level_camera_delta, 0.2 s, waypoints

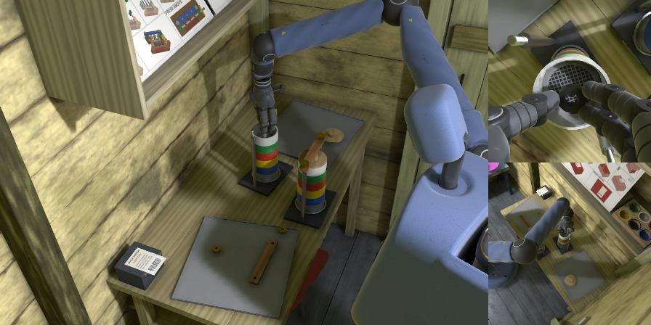R 13 1179 1586, 0 100 0, 30 0 -95, 23, tips 0 -23 177, 15 24 178, -15 22 178. Base. Camera 1432, -3 65 76, 100 5 0

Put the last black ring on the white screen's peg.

R501507500500500500485t500505499i500497499m500497499 B500500500
